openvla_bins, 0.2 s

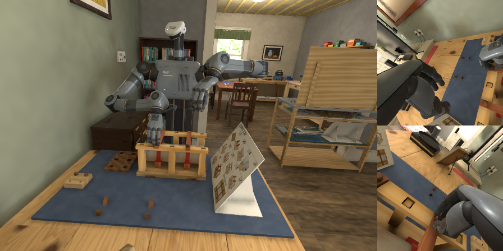R -155 79 923, -5 94 33, -4 33 -94, 9, tips 16 34 123, 25 60 124, 6 60 125, -13 54 121. L 48 -82 811, -5 94 33, 64 -22 73, 36, tips 17 -21 124, 26 -73 125, 6 -73 125, -15 -73 121. Base. Camera 1322, 5 -94 -34

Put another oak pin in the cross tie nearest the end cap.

128 128 128 128 128 128 0 127 120 131 129 133 129 128 131 130 128 128 128 128 128 128 128 128 128 95 128 128 128 128 128 128 128 128 128 128 128 128 128 128 128
